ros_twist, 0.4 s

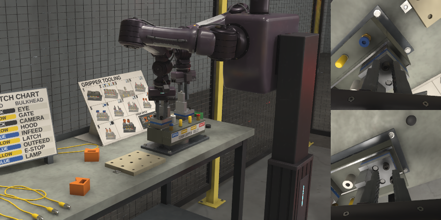R 467 -122 175, -8 3 -100, -32 -95 0, 20. L 431 90 140, 6 -6 -100, 72 70 0, 20. Base. Camera -726 1569 657, 59 -77 -25, -79 -61 1

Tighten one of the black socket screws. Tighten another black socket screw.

right_twist: {linear: {x: 0.002, y: -0.001, z: -0.037}, angular: {x: 0.00, y: 0.00, z: 0.00}}
right_gripper: {position: 0.020}
left_twist: {linear: {x: -0.002, y: 0.001, z: 0.002}, angular: {x: 0.00, y: 0.01, z: 0.40}}
left_gripper: {position: 0.020}
cmd_vel: {linear: {x: 0.000, y: 0.000}, angular: {z: 0.000}}
